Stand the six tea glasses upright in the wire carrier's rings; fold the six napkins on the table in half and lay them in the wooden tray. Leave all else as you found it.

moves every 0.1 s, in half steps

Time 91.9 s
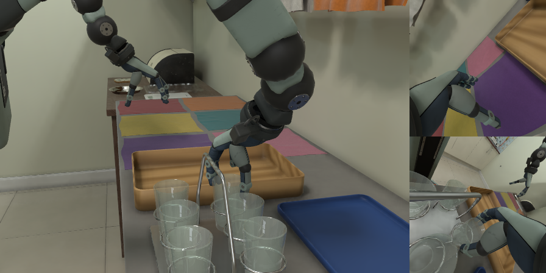C517 R509564395500600500438500578058t514504605i520575605m506575605r492536548e486466351 L462550494499600500409500459080t513510603i518411604m503411605r489410602e410441466

Rt499494500r500499504
Rr500499505
Rr500499504
Rr500499503
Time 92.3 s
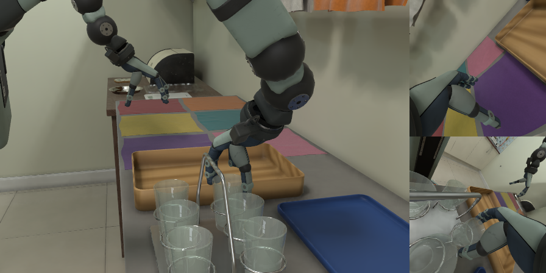C517 R509564395500600500438500578067t513499605i520578605m506578605r492534554e486466351 L462550494499600500409500459080t513510603i518411604m503411605r489410602e410441466

Rt500501500r500499502
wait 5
R497500498
hold
R498498499
hold
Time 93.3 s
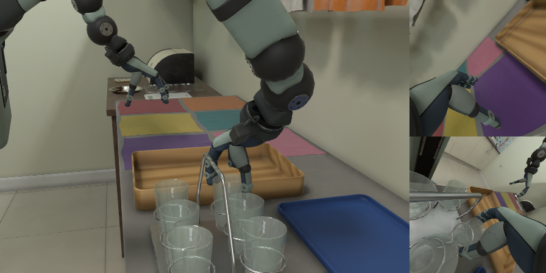C517 R509564395500600500438500578066t513500605i520578605m506578605r492533555e486466350 L462550494499600500409500459080t513510603i518411604m503411605r489410602e410441466

hold
R498492499 L497500501500504500500
R498484499 L496500500500508500500
R497472501 L496500500500514500500
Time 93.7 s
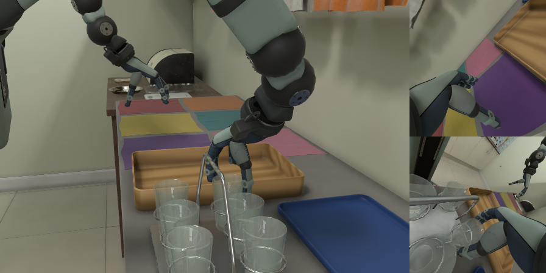C517 R509563395500600500438500578066t513500605i520578605m506578605r492533555e486465350 L462550494499600500408500462080t513510603i518411604m503411605r489410602e409441467

R497462501 L493500500500520500500
R497452501 L493502500501526498500
R497446501 L493504500501532498500
R497448505 L491504499500534500500
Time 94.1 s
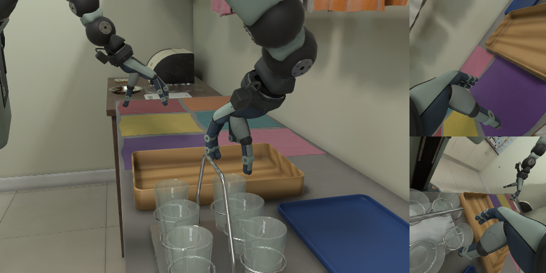C517 R509553395500600500438500578066t513500605i520578605m506578605r492533555e482460348 L461551494500600501402500480080t513510603i518411604m503411605r489410602e405442475

R497454512 L491504499498534499500
R496468521501502498500 L493502500498534499500
R497484531501506498500 L493504500500534500500
R498494538500508500500 L491504499500534500500
